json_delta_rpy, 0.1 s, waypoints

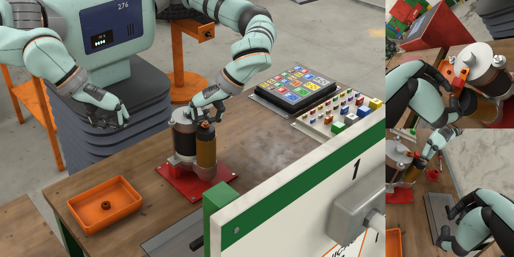R 446 -219 252, 0 0 -100, 76 65 0, 6, tips 14 26 91, 15 52 91, 5 37 62. L 488 -4 186, 0 0 -100, 53 85 0, 5, tips 15 -26 90, 15 -51 92, 5 -36 56. Base. Camera 1133 -520 795, -64 48 -60, 62 79 -3

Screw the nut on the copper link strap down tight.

{"right": {"position": {"x": -0.5, "y": 0.3, "z": 0.6}, "rotation": {"roll": 0.1, "pitch": -0.2, "yaw": -0.3}, "grip": 0.08, "thumb": {"thumb_x": -0.4, "thumb_y": 0.1, "thumb_z": 0.0}, "index": {"index_x": 0.3, "index_y": -0.1, "index_z": 0.4}, "middle": {"middle_x": 0.0, "middle_y": 0.2, "middle_z": -0.7}}, "left": {"position": {"x": -0.1, "y": 0.1, "z": 0.0}, "rotation": {"roll": 0.4, "pitch": -0.2, "yaw": 5.4}, "grip": 0.07, "thumb": {"thumb_x": 0.1, "thumb_y": 0.1, "thumb_z": 0.0}, "index": {"index_x": -1.0, "index_y": -1.6, "index_z": 0.0}, "middle": {"middle_x": 0.0, "middle_y": 0.0, "middle_z": 1.6}}, "base": {"forward": -0.2, "left": -0.1, "turn_left": 0.0}}
